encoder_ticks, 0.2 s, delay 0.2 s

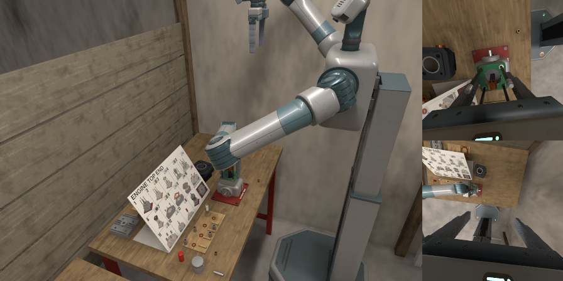R joints 133 24 -90 103 -47 97 -98, 438 -61 705, 0 0 -100, 0 -100 0, 128. L joints 64 38 -95 111 -117 78 -13, 499 168 123, 1 0 -100, -100 -2 -1, 81. Torso joints 927. Base. Camera 63 1199 977, 39 -77 -50, -90 -42 -6
3565,2324,1019,3224,1510,3153,930,128,2776,2484,969,3309,713,2936,1903,81,927,0,0,2048

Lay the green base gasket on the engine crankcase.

3565,2324,1019,3224,1510,3153,930,128,2776,2483,969,3308,714,2936,1903,98,927,0,0,2048
